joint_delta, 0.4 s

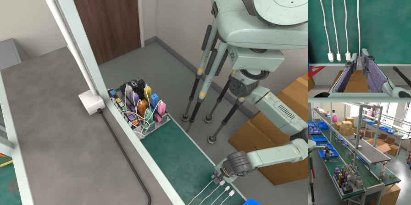R joints -43 85 86 118 93 94 -25, 646 -121 51, 2 -2 -100, -76 -65 0, 11. Torso joints 621. Base. Camera 831 -431 928, -57 -4 -82, -8 100 0

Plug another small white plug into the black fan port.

R552552403551431513390489 B500500500
